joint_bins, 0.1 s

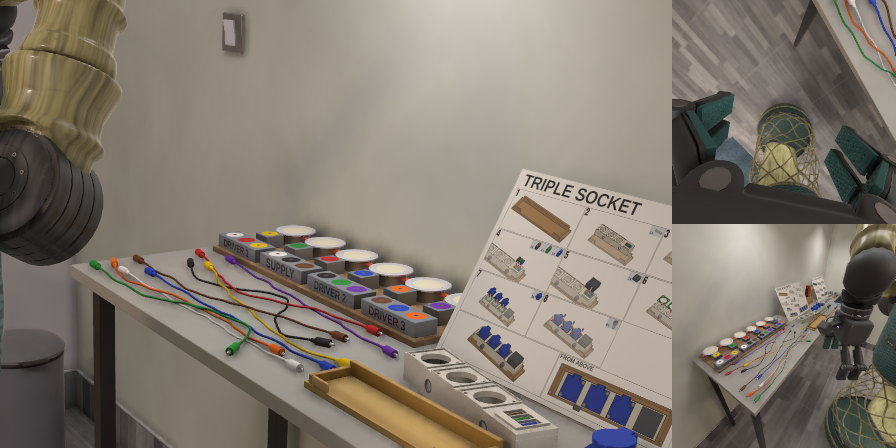R joints 151 0 52 114 -30 -51 67, 513 162 1087, 0 0 -100, 0 -100 0, 112. Torso joints 604. Camera -924 -935 1422, 91 33 -24, 35 -94 4

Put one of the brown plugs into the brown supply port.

127 128 128 126 127 122 124 164 128
